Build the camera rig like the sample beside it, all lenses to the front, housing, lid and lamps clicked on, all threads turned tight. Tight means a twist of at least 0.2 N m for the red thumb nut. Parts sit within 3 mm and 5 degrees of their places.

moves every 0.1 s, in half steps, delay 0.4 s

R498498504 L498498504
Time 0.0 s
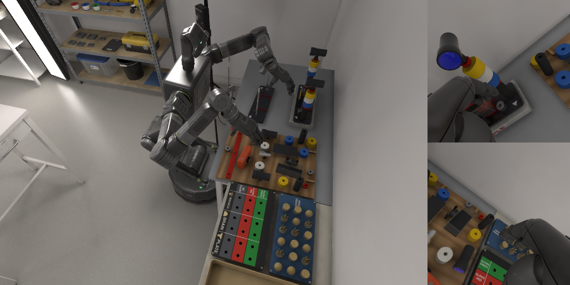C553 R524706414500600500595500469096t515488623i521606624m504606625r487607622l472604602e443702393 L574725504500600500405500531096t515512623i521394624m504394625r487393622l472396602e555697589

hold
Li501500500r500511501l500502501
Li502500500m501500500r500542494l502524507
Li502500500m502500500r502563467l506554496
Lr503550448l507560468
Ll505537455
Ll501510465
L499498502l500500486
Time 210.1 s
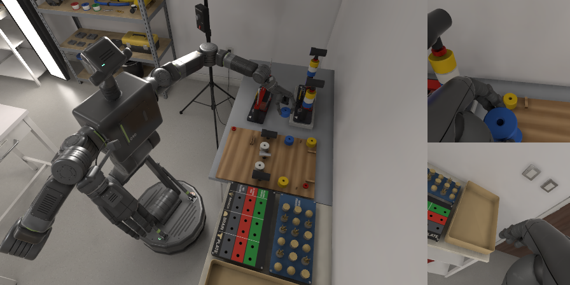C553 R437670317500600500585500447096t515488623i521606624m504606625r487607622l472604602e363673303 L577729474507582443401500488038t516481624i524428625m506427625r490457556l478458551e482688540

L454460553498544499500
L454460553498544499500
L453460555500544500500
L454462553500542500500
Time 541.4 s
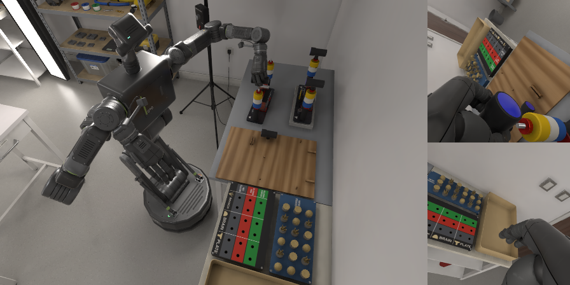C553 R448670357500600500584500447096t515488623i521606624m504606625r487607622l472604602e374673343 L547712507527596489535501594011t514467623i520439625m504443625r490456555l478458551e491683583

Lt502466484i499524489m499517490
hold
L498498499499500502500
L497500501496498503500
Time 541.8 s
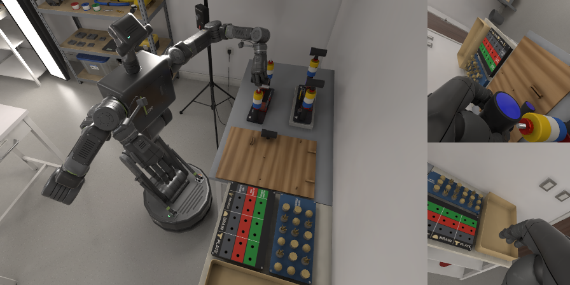C553 R448670357500600500585500447096t515488623i521606624m504606625r487607622l472604602e374673343 L548712507527596489535501594011t514467623i521439625m506442625r490456555l478459551e491683583

L498506504494498504500
L498510504492498503500
L499512502492498503500
L499512502
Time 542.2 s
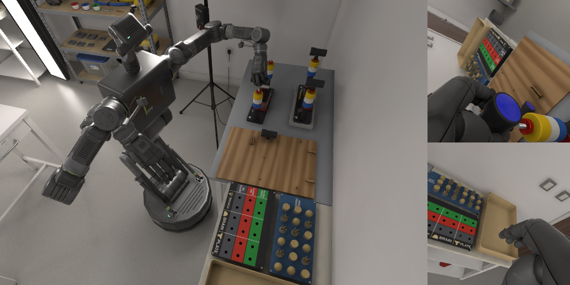C553 R448670357500600500585500447096t515488623i521606624m504606625r487607622l472604602e374673343 L548712507526596489535501594010t513467623i525441625m506442625r489456556l478459551e491683583

L500512500
L498512499t504466484
L498510499
L498506499
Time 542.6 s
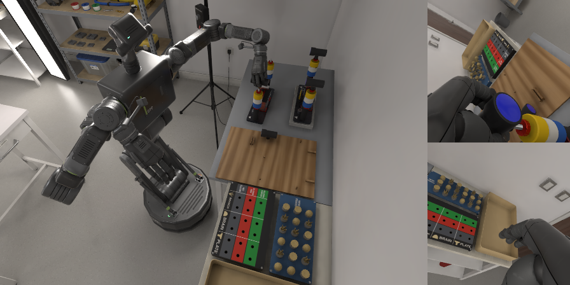C553 R448670357500600500585500447096t515488623i521606624m504606625r487607622l472604602e374673343 L547714508524596484534507594010t513467623i526441625m506442625r489456556l478459551e489681584

hold
Lt506465484
hold
L498502499
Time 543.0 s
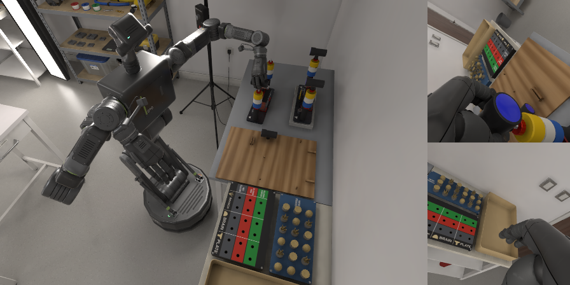C553 R448670357500600500585500447096t515488623i521606624m504606625r487607622l472604602e374673343 L548717508524596484533507594010t513467623i526441625m506442625r489456556l478459551e488681585

L498494499
L498486499500498500500
L499482497498492499500
L500484496497490496500
L500488496497488496500
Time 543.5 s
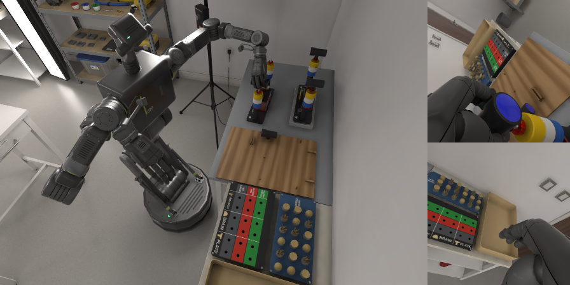C553 R448670357500600500584500447096t515488623i521606624m504606625r487607622l472604602e374673343 L547717508524596484533507594010t513467623i526441625m506443625r489456556l478459551e488681585

L501492498497488496500
Lt507465484i494523489m499517489
L498496499
hold
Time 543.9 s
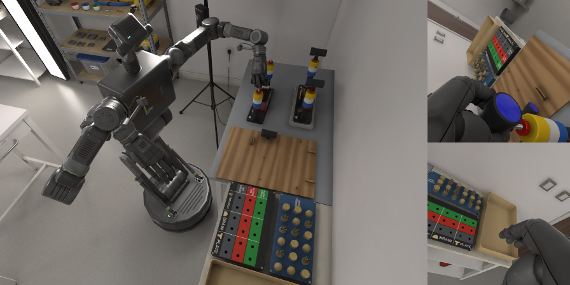C553 R448670357500600500584500447096t515488623i521606624m504606625r487607622l472604602e374673343 L548714507526595484529508595010t513467623i526441625m506443625r489456556l478459551e487680585

Li498523490m503518488
hold
L498500499502504501500
L498502499503508504500t504465484m499515491
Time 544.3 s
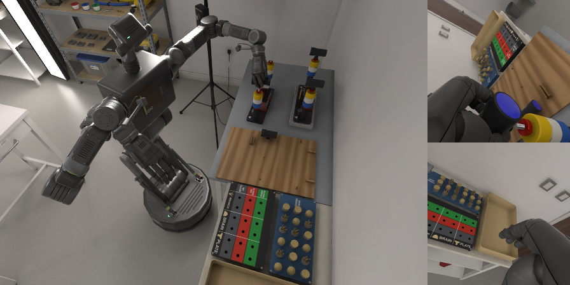C553 R448670357500600500585500447096t515488623i521606624m504606625r487607622l472604602e374673343 L548714507528595484524509597010t514467623i522440625m501444624r490456555l478459550e486678586

L500504500504512504500
L500504500504512504500
L498500499504506502500
Lt502465484m497514491
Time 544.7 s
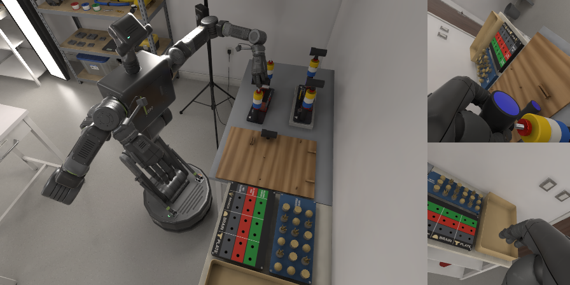C553 R448670357500600500585500447096t515488623i521606624m504606625r487607622l472604602e374673343 L548714507527595484526508596011t516467623i518439625m507444624r490457556l478459551e486678586

hold
L498496499m499515490
Li503525489m502516489
L500500500498502499500
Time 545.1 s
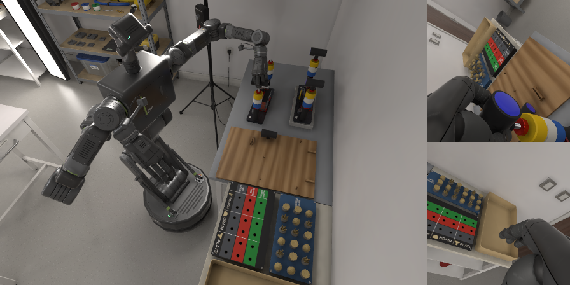C553 R448670357500600500585500447096t515488623i521606624m504606625r487607622l472604602e374673343 L548715507524596485532507595011t516468623i519439625m507444624r490457556l478459551e489681584

L500504500496504498500
L500506500498504499500
L498508499t503466485
L498510499
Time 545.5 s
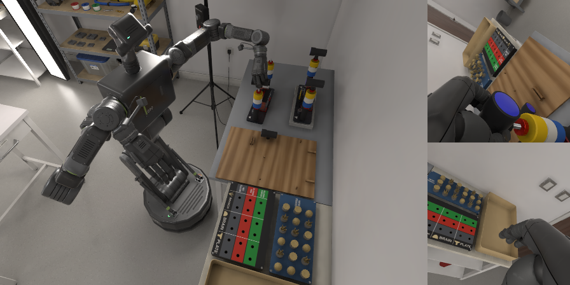C553 R448670357500600500584500447096t515488623i521606624m504606625r487607622l472604602e374673343 L548715507524596485532507595011t514467623i519439625m503444624r489456555l478459551e489681584

L498508499
L498504499t502466485
hold
hold
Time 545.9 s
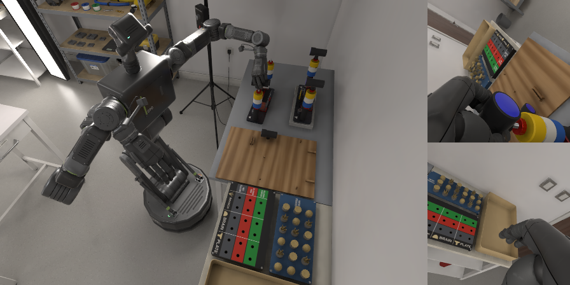C553 R448670357500600500584500447096t515488623i521606624m504606625r487607622l472604602e374673343 L548717507524596483534508594011t514468623i520440625m502444624r489456555l478459551e489681584

hold
L498496499500504500500
L498496499500506500500t501465485m503516490
L498498499500506500500
L498498499502506501500
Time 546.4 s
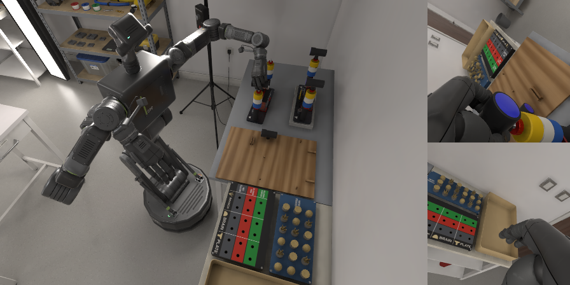C553 R448670357500600500584500447096t515488623i521606624m504606625r487607622l472604602e374673343 L548718507524596484534507594011t513468623i520440625m502444624r489456555l478459551e488681585

Lm499515491
hold
hold
hold
